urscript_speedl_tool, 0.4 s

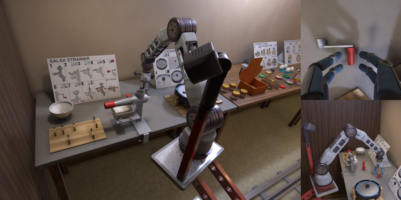R 27 688 1118, 0 100 0, 17 0 99, 42, tips 19 -29 146, 18 29 146, -18 29 147, -18 -29 146. Base. Camera 734, 6 57 82, 99 -10 0

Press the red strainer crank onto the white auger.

speedl(in_tool([0.003, -0.002, 0.057, 0.00, 0.00, 0.00]), a=5)
rq_move(170)
set_thumb([0.000, 0.000, 0.000])
set_index([0.000, 0.000, 0.000])
set_middle([0.000, 0.000, 0.000])
set_ring([0.000, 0.000, 0.000])
set_base([0.000, 0.000, 0.000])
